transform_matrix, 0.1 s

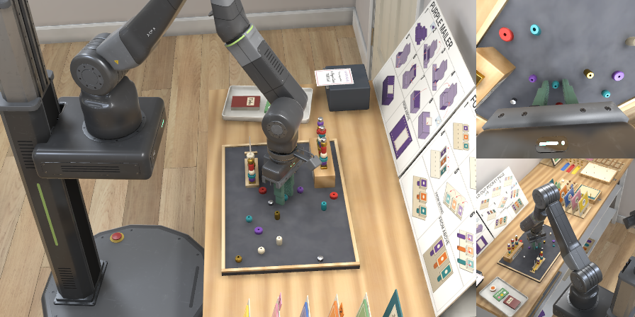R 509 -198 26, 0 0 -100, -50 -87 0, 27. Camera 597 -1517 1244, -11 76 -64, 99 9 -6
matrix: 0.868 -0.497 -0.001 0.509 -0.497 -0.868 0.003 -0.198 -0.003 -0.002 -1.000 0.026; gripper: 0.027

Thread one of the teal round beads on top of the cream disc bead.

gripper: 0.000
